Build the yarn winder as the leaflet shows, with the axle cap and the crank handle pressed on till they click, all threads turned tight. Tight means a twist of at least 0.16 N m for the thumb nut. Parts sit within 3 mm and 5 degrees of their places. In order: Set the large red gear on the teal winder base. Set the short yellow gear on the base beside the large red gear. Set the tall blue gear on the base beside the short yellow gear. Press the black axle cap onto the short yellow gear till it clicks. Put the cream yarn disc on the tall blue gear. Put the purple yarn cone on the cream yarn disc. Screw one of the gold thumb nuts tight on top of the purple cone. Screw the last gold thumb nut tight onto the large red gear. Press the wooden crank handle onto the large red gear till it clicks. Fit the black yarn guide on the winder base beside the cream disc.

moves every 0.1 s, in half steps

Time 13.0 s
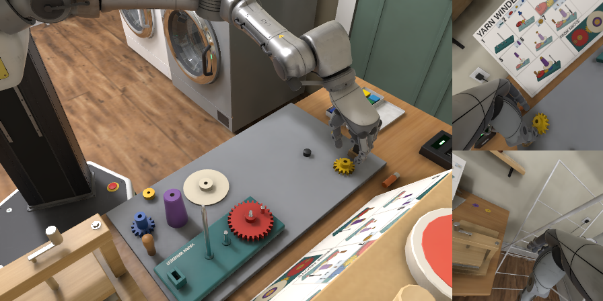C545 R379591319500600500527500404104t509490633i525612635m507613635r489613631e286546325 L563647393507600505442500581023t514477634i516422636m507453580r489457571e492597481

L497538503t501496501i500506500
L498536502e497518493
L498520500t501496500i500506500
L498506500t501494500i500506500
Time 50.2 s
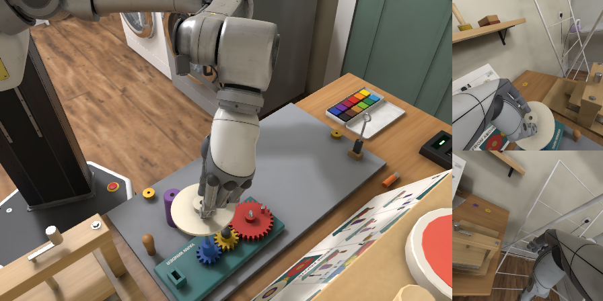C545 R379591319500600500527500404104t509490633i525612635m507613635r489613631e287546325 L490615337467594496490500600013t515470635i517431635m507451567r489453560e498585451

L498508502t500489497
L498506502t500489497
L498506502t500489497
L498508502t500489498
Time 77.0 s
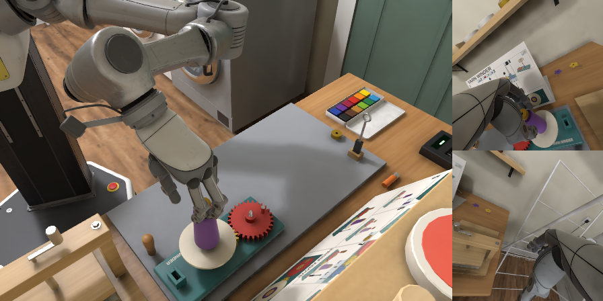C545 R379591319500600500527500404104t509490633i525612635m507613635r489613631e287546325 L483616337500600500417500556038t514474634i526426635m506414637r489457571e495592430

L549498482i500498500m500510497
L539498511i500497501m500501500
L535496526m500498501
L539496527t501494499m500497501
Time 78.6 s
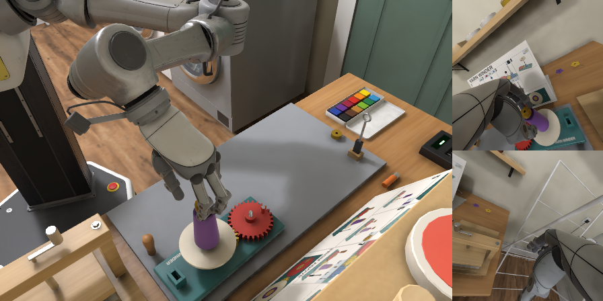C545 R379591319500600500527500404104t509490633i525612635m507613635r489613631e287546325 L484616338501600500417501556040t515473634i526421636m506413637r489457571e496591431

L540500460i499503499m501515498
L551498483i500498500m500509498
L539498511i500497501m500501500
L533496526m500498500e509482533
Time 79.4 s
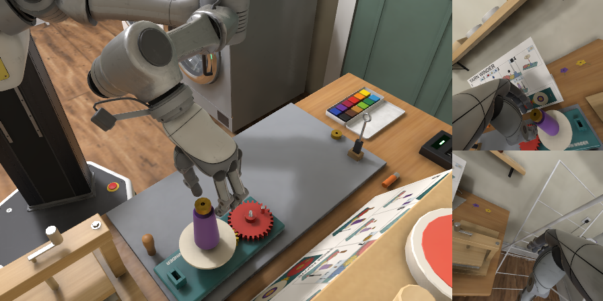C545 R379591319500600500527500404104t509490633i525612635m507613635r489613631e287546325 L490617341500600500417500556033t515474634i525424636m507425635r489457571e497588438

L459496493t500501500
L460498477i500508499
L461498473i500511498
L498498465i499511498m501509499
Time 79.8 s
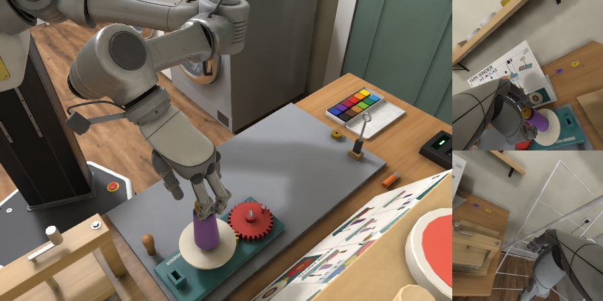C545 R379591319500600500527500404104t509490633i525612635m507613635r489613631e287546325 L484616339501600500417501556041t515474634i526421636m506413637r489457571e496591431

L541500462i500503499m501515497
L551498483i500499500m500509498
L537498510i500497501m500501500
L534496524m500498501
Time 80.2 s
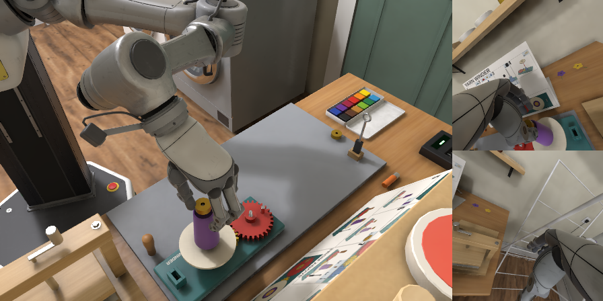C545 R379591319500600500527500404104t509490633i525612635m507613635r489613631e287546325 L491617334500600500418499557037t514479635i526426635m507427635r489457571e496590431

L532496530t501495500m500497501
L494498537t502490499
L450500540t502489499
L445498518t501497500e499498494
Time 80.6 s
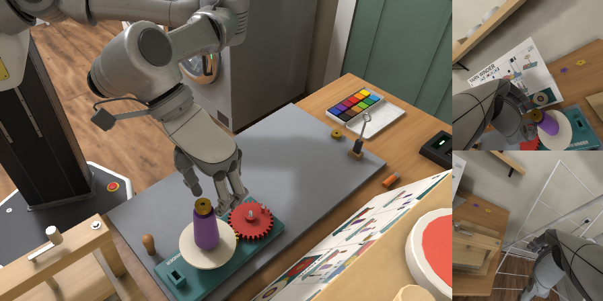C545 R379591319500600500527500404104t509490633i525612635m507613635r489613631e287546325 L490617341500600500417500556033t515473634i526424636m507424635r489457571e497589438

L459496493t500501500e494506470
L460498479i500507499
L461498475i500511498
L498498465i499510498m501509498
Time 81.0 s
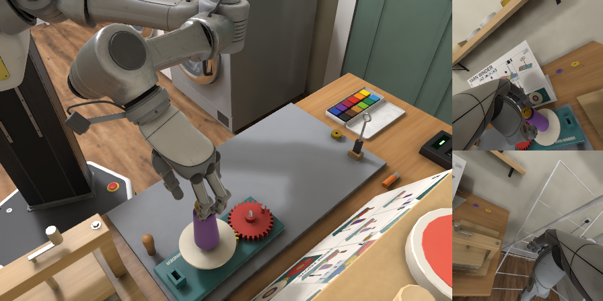C545 R379591319500600500527500404104t509490633i525612635m507613635r489613631e287546325 L483616338501600500417501556040t515474634i526423635m506412637r489457571e496590432

L542500460i500503500m501516497
L551498483i500499500m501510497
L539498511i500498501m500501500
L534496524i500498500m500498501
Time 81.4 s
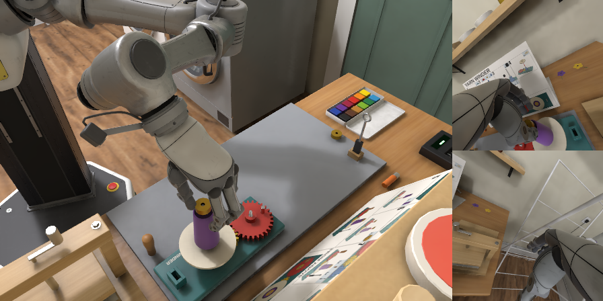C545 R379591319500600500527500404104t509490633i525612635m507613635r489613631e287546325 L491617334500600500418499557037t514480635i526426635m507427634r489457571e496590431

L532496530m500497501
L494498536t502490499
L450500540t502490499m500499500
L442498520t501497500
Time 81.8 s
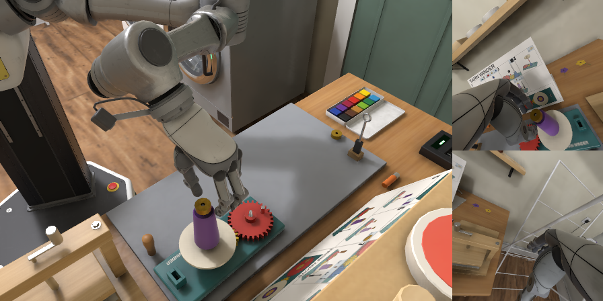C545 R379591319500600500527500404104t509490633i525612635m507613635r489613631e287546325 L490617341500600500417500556033t515473634i526424635m507424635r489457571e497588438

L459496493t500501500
L460498477i500508499
L462498477i499511499
L495500487i499511499m501509498e497500485
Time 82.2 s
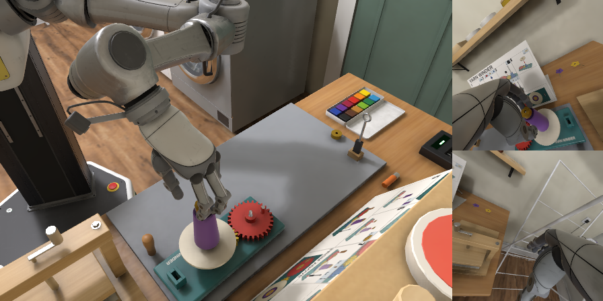C545 R379591319500600500527500404104t509490633i525612635m507613635r489613631e287546325 L483616338501600500417501556041t515474634i526423635m506412637r489457571e496591432

L533500497i499503500m501516497
L536500504i500499500m500515497
L516498504500500500500i500497500m500510497
Lm500501500
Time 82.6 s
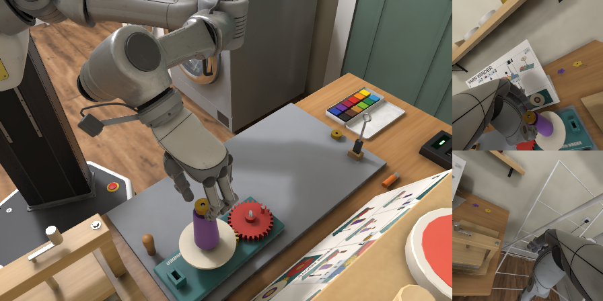C545 R379591319500600500527500404104t509490633i525612635m507613635r489613631e287546325 L488617338500600500418500557031t515474634i525426635m507429634r489457571e496589434

L498498500m500496501
L498498498m500495502
L502498480
L506498464
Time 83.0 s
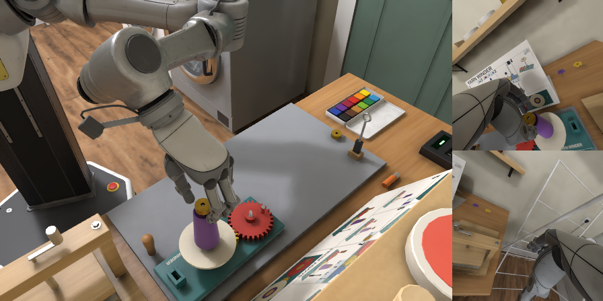C545 R379591319500600500527500404104t509490633i525612635m507613635r489613631e287546325 L489617336500600500418500557034t515474634i525425635m507425635r489457571e496590432

L513498480
L521498509498500500500
L531498527
L534498532t501492500
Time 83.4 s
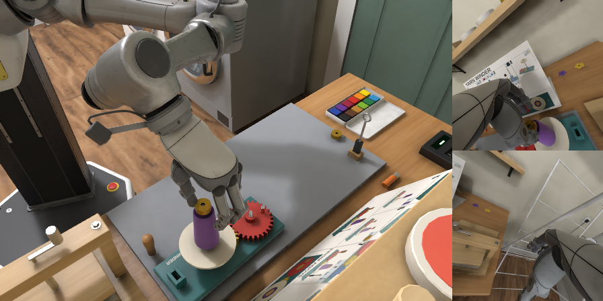C545 R378591319500600500527500404104t509490633i525612635m507613635r489613631e287546325 L492617335500600500418500557043t513484635i525425635m507424636r489457571e496590433

L495498540t502488499
L450498540t502488499
L442498520t501496500
L459496493t500501500
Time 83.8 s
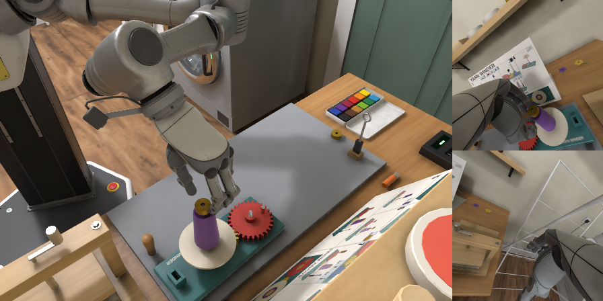C545 R379591319500600500527500404104t509490633i525612635m507613635r489613631e287546325 L489617341500600499417501556033t515472634i525422635m507424636r489457571e497589438

L460498479
L463500475t500503500i500509499
L499500467i499508499m501509498
L541498462t500501500i500502500m501515497
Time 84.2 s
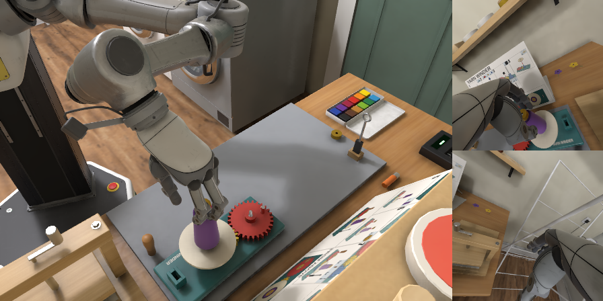C545 R379591319500600500527500404104t509490633i525612635m507613635r489613631e287546325 L484617335500600500417500556036t514474634i526426635m507420636r489457571e495591430

L549496482i500499500
L537498510m500501500e506486520
L535498526m500498500
L535498535t501494500
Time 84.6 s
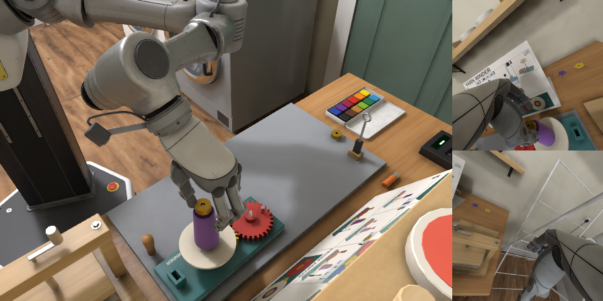C545 R378591319500600500527500404104t509490633i525612635m507613635r489613631e287546325 L492617334500600500418500557043t513484635i526425635m507426635r489457571e496589433

L497498540t502488499
L449500542t502488499
L442498520t501496499
L459496493t500501500
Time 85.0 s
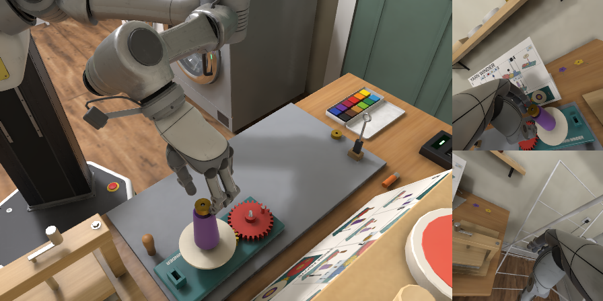C545 R379591319500600500527500404104t509490633i525612635m507613635r489613631e287546325 L488617342501600499417501556034t515472634i525418636m507425635r489457571e497588438

L460498479
L461498473i500511499
L497498460t500501500i499511499m501505500
L533498452i499510499m503510499
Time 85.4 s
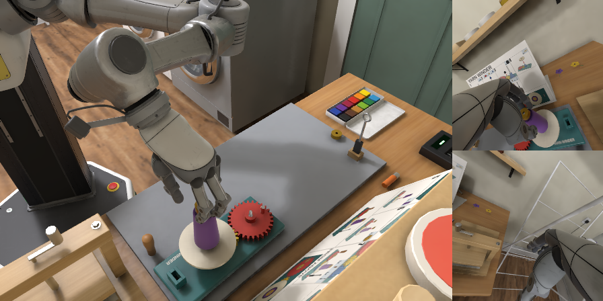C545 R379591320500600500527500404104t509490633i525612635m507613635r489613631e287546325 L485617336500600500417500556036t515474634i526425635m506419636r489457571e495591430

L546496480i500501500m501508498
L538496513i500497500m501501499
L537498529m500499500
L537498535
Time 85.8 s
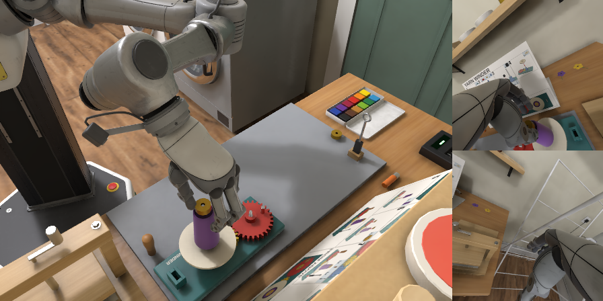C545 R378591319500600500527500404104t509490633i525612635m507613635r489613631e286546325 L492617334500600500417500556042t513483635i525425635m507425635r489457571e496590432

L499498543t502490499
L452500540t502489499
L443498518t501497500e499498494
L457496490t500501500e496506472
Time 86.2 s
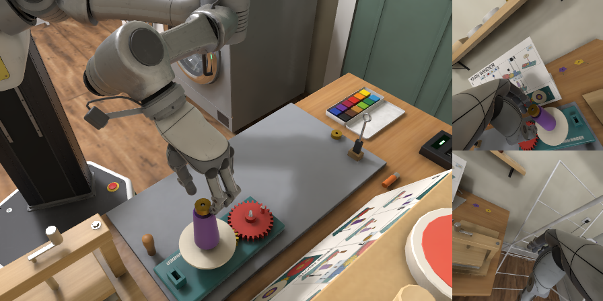C545 R379591319500600500527500404104t509490633i525612635m507613635r489613631e287546325 L488617341501600499417501556035t515473634i526419636m507424635r489457571e497588438

L460496479
L462498479i500510499
L495498485i499510499
L527498490i499510499m503511498
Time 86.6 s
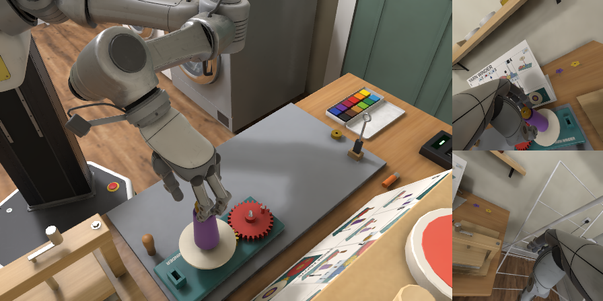C545 R379591320500600500527500404104t509490633i525612635m507613635r489613631e287546325 L485617338500600500417500556038t514474634i526424635m506416637r489457571e496590432

L531496501m502512497
Li500499500m501505498
Li500496500m500499500
hold
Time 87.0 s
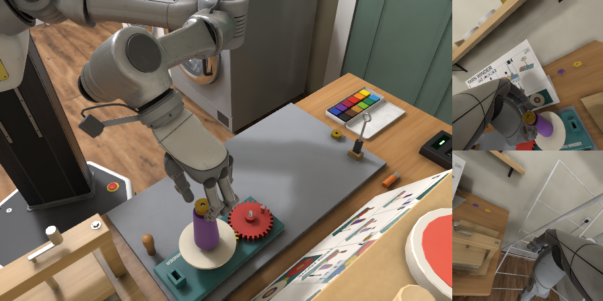C545 R379591319500600500527500404104t509490633i525612635m507613635r489613631e287546325 L489617337500600500418500557032t514475634i525426635m507427634r489457571e496589434

hold
hold
L498500502t500497500i500502500m500503500
L498500502500498500500t501496500i500503500m500504500
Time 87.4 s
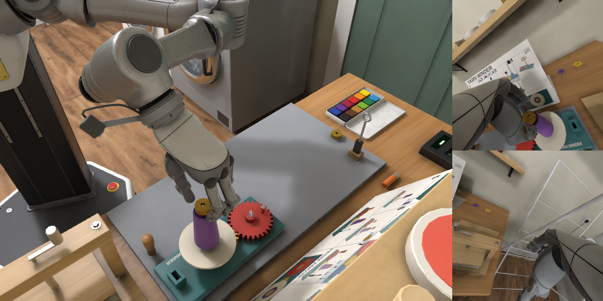C545 R379591319500600500527500404104t509490633i525612635m507613635r489613631e287546325 L489617337500600500418500557033t515474634i525425635m507425635r489457571e496589434

L498500502m500504500
Lt500497500i500503500m500504500
Lt500497500i500503500m500504500
Lm500504500
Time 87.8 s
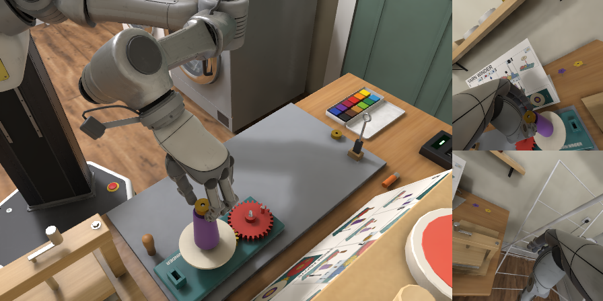C545 R379591319500600500527500404104t509490633i525612635m507613635r489613631e287546325 L489618337500600500417500556023t515469634i525429635m507430635r489457571e496589434

Lt500497500i500503500m500499500
Lt500497501i500503501m500499500
Li500503501
Lt500501500i500499500
Lt501491497i499504498m500505498r500500499
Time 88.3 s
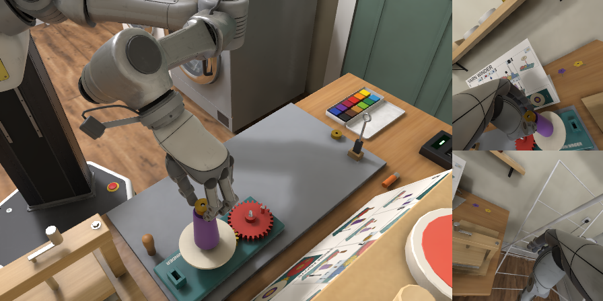C545 R379591319500600500527500404104t509490633i525612635m507613635r489613631e287546325 L489617337500600500417500556021t516468635i525431636m507429635r489457571e496589434

L498498502500502500500t501485495i499507497m500508497r500500497
L498498502500516500500t501486496
L498496502500530500500t501484495i499508498m500508497r500500497
L498496502498536500500t501480493i499509497m499510496r500500497
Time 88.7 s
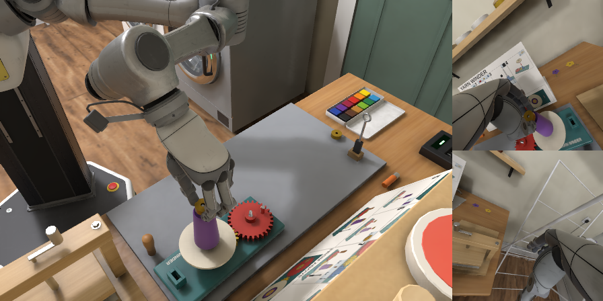C545 R379591319500600500527500404104t509490633i525612635m507613635r489613631e287546325 L489618337500600500426500567017t516465634i525433635m507431635r489457568e497588437

L498496502498538500500t502477492i499511497m499511496r500500497
L498496502500538500500t502474490i498511496m499512495r500500497
L498496502500538500500t503472488i498513495m500514494r500499497
L500496502498538500500t503471487i498514495r500499497
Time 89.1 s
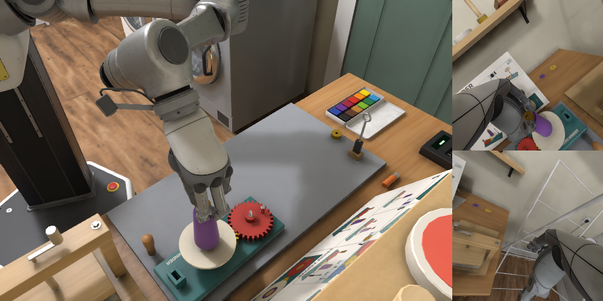C545 R379591319500600500527500404104t509490633i525612635m507613635r489613631e287546325 L488618337500600500447500585015t516464633i525434634m505431635r489456564e498586443

L500496502498538500500t502471487r500499497
L502496502500538500500t502471487i498511496m501515493
L502496500500538500500t502472488i498510497m501516493r500499498
L502496500500538500500t502472488i498509497
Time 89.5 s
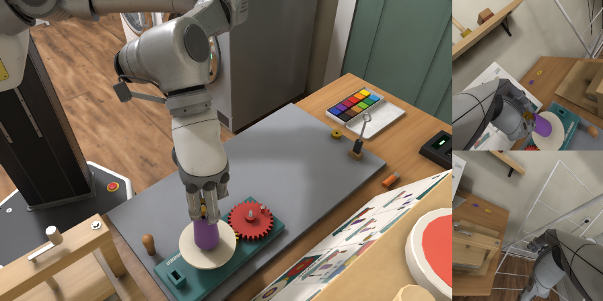C545 R379591319500600500527500404104t509490633i525612635m507613635r489613631e287546325 L488618338500600500472500596014t516464633i526437634m506431635r489455561e498583448

L502496500498540500500t502472488r500498499
L502496500498540500500t502472488
L502496500500540500500t502471487
L498496500500540500500t502471488i497511496
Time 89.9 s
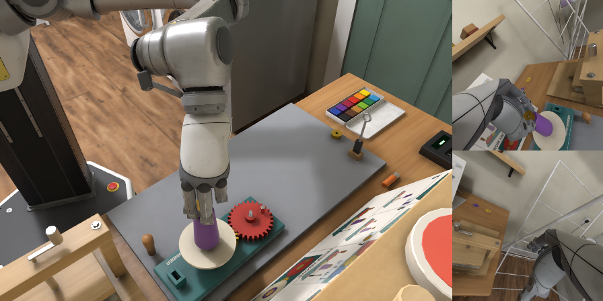C545 R379591319500600500527500404104t509490633i525612635m507613635r489613631e287546325 L489618338501600500500500600015t516464633i526434635m506432635r489453560e498581450

L496496501500536500500t502471487i497512495
L496496501500524502500t502471487e500496490
Lt501471488
Lt501471488i498511496
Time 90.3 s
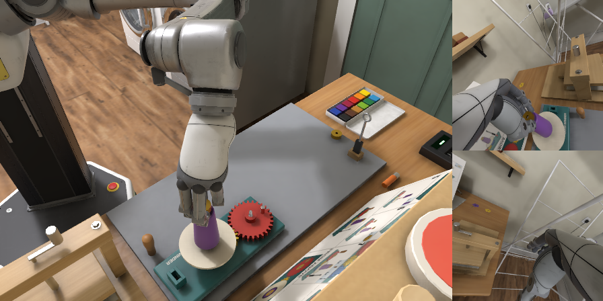C545 R379591319500600500527500404104t509490633i525612635m507613635r489613631e287546325 L488618338500600500514500599015t516464633i525435634m507431635r489453560e498580450

Lt501471488
Lt501471488
Lt501471488
Lt501478491i499509497m499512495
Lt500492498i500503499m500504499
Lt500501500i500499500m501500500
Lm501499500
Li500499500
Lt500500499i500499500m500499500
Lt500502500i500497500m499497500
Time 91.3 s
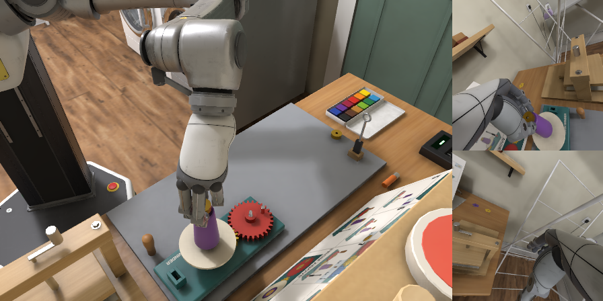C545 R379591319500600500527500404104t509490633i525612635m507613635r489613631e287546325 L488617338500600500514500599020t516467634i525433634m507430635r489453560e498580450

Lt499507500i500493501m499493500r500501503
Lt498512500i500488501m500490500r500501506
L498498502t498510500m500493500r500501506
Lt499505500i501495500r500501506
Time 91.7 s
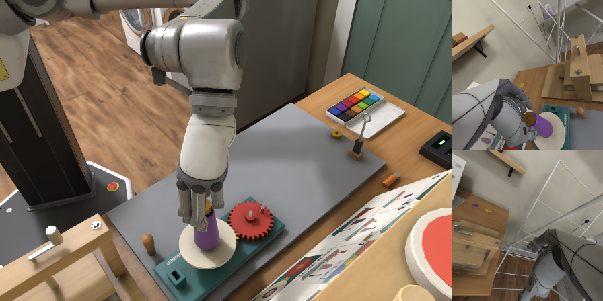C545 R379591319500600500527500404104t509490633i525612635m507613635r489613631e287546325 L488617338500600500514500599040t514478634i525422635m507420635r489455566e498580450

Li501498500r500502505
hold
Lr500501502
Lr500500501
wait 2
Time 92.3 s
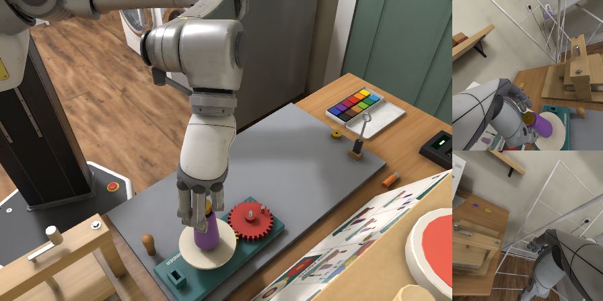C545 R379591319500600500527500404104t509490633i525612635m507613635r489613631e287546325 L488617338500600500514500599043t514479634i526420635m507420635r489457571e498580450

L500494502500484498500t500497500i500503500m500503500
L502492502500464498500t500498500i500501500m500501500
L500492502500444498500t501487498i499506499m500506498r500500498
L498496502500430500500t500499500i500502500m500502500r500500501
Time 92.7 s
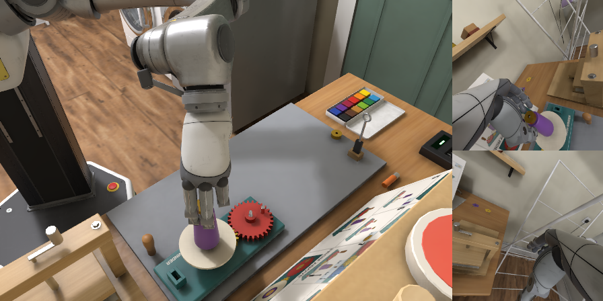C545 R379591319500600500527500404104t509490633i525612635m507613635r489613631e287546325 L489617338500600500490500599036t514475633i526423635m507422635r489456571e498579450

L496496501498418500500t500498500i500502500m500502500r500500501
L496498501498412500500t500489498i499507499m500507499r500500499
L496498499500414498500t499500500i500501500m500501500r500501500
L496498499500422498500t499504501i500498501m500499501r500500501
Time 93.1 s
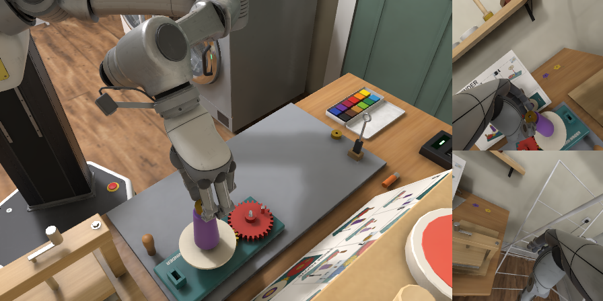C545 R379591319500600500527500404104t509490633i525612635m507613635r489613631e287546325 L489617338500600500434500575023t516467633i525428634m507428634r489457570e498585441

L496498499500438498500t498508502i501496501m500496501r500500501
L496498501500456498500t499504501
L498496502502476498500
L497498503
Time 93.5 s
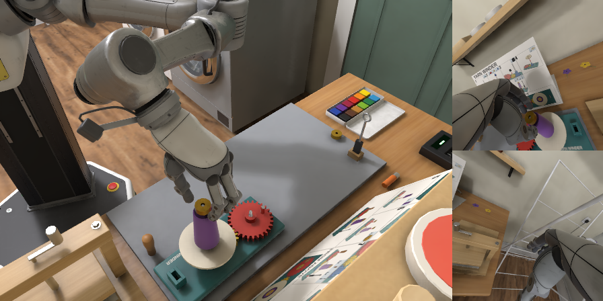C545 R379591319500600500527500404104t509490633i525612635m507613635r489613631e287546325 L489617337500600499413501549034t514475634i526425636m507424635r489457571e496588432

hold
L498498502
Lt500497500i500502500m500501500
L498500502t501494500i500505500m500504500
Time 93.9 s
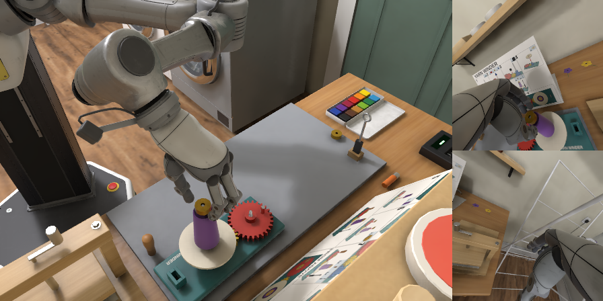C545 R379591319500600500527500404104t509490633i525612635m507613635r489613631e287546325 L489617337500600500412500548032t515473634i526426636m507425635r489457571e496589431

L496504501i500505500
Lt501495500i500505500m500504500
Lt501496500i500506500m500504500
Lt501496500i500506500m500504500
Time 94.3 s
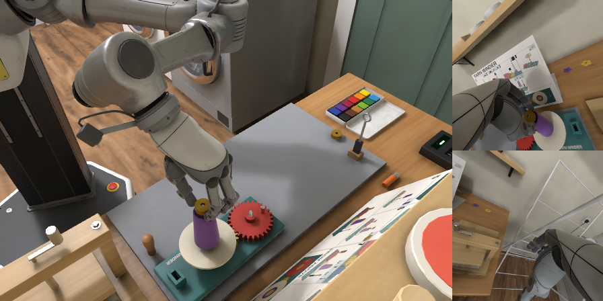C545 R379591319500600500527500404104t509490633i525612635m507613635r489613631e287546325 L489617337500600500412500548021t516467634i526431636m507430635r489457571e496589431

Lt501496500i500500499m500504500
Lt500499500i499502499m501500500
Lt501488496i498509497m500505498r500500499
L498498502t502478492i498515496m499510496r500500497
Lt502476491m499511495r500500497
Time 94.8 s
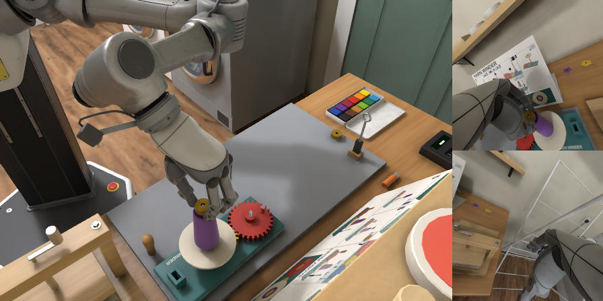C545 R379591319500600500527500404104t509490633i525612635m507613635r489613631e287546325 L489618337500600500412500548017t516465634i526433636m506432635r489457569e496589431

Lt502477492i498514496r500500497
L498496502498502500500t502476491i497515495m500510495r500500497
L498496502498514500500t503473489i496516494m500512495r500500497
L498496502500528500500t503469487i496517494m500513494r500500497
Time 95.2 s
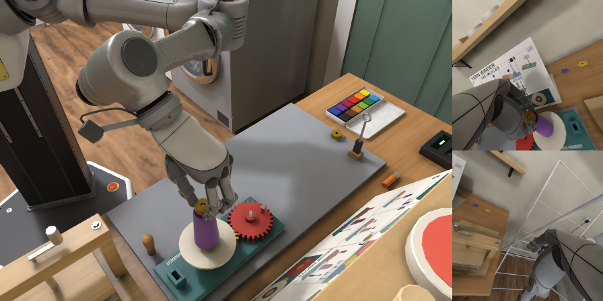C545 R379591319500600500527500404104t509490633i525612635m507613635r489613631e287546325 L489618337501600500414501551016t516465634i526433636m507433634r489457566e496589433

L498496502500536500500t503468486i496518493r500499497
L496496501500538500500t502475491i498515495m500510496r500499497
L496496501500538500500t502475490r500499497
L496496499500538500500t502472489i497517494m500512495
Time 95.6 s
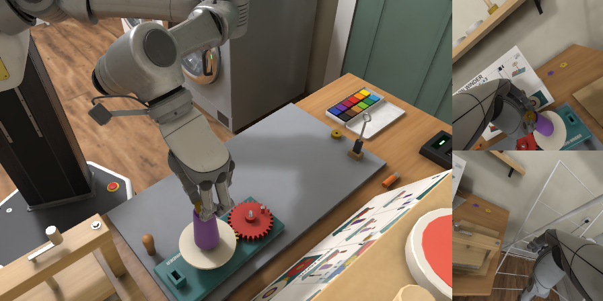C545 R379591319500600500527500404104t509490633i525612635m507613635r489613631e287546325 L489618338501600500431500572015t516464634i527433636m506433634r489456562e497586440

L494496499500538500500t503469486i496518493m500513494r500499498
L494496499500538502500t503469486
L494496499498540502500t503469487i496519493r500498499
L492496498498540500500t503469487m500511495
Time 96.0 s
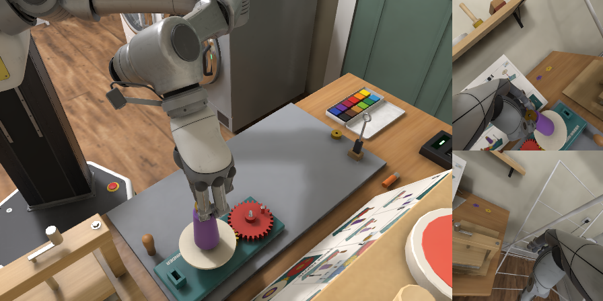C545 R379591319500600500527500404104t509490633i525612635m507613635r489613631e287546325 L489618338500600500453500588015t516465634i527432636m506436634r489454560e498583446

L490496498500540500500t503469487m500509496
L488496497500540502500t503469486i496521492
L488496499500540502500t503469486m501506497
L488496499500540502500t502469486i497522492
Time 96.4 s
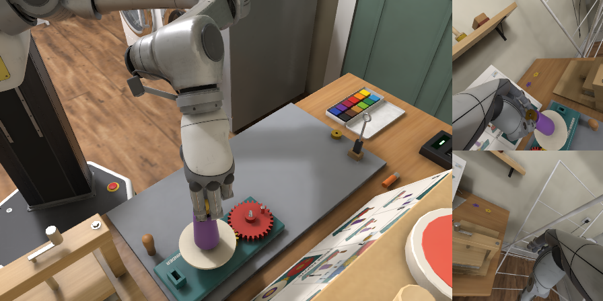C545 R379591319500600500527500404104t509490633i525612635m507613635r489613631e286546325 L490618338501600500483500598013t516464633i525431636m505438633r489453560e498581450

L486496499500540500500t502470487
L486496499500538500500t502470487
L485496501500524502500t502469487
L487498501500510502500t502469486
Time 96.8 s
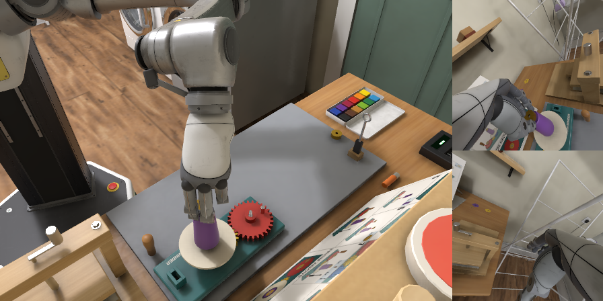C545 R379591319500600500527500404104t509490633i525612635m507613635r489613631e286546325 L489617338501600500503500600015t516465634i526432636m506436634r489453560e498580450

L490498500t502469486i497520492m500509496
Lt502469486
Lt501469486
Lt501469487m501509496
Lt501476491i497514495m501507497
L494496501t500492498i499505499m500502499
L498496502t500501500i500499500m499500500
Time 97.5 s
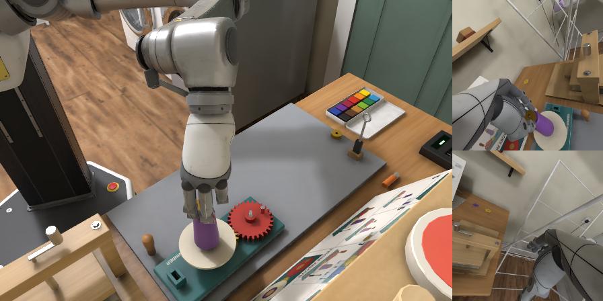C545 R379591319500600500527500404104t509490633i525612635m507613635r489613631e286546325 L489617338500600500503500600015t516465634i527433636m505436634r489453560e498580450

Lm500499500
L498494502i500499500m500499500
L497476503t500500499m500499500
L500456510t500501500i500497500m500497500
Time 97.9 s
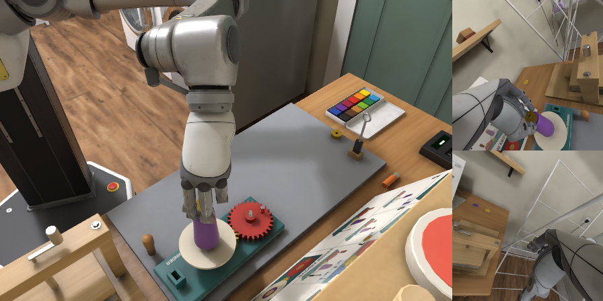C545 R379591319500600500527500404104t509490633i525612635m507613635r489613631e286546325 L489615338500600500504500600019t516467634i527431636m505434634r489453560e498579450

L512446538t499506499i499494499m501492500r500501503e498452528
L530452568t498509500i499491499m501489500r500503506e492424564
L543474590500502500500t498510500i499491500m501489501r500503507e480402590
L550500597r500502507e460368585
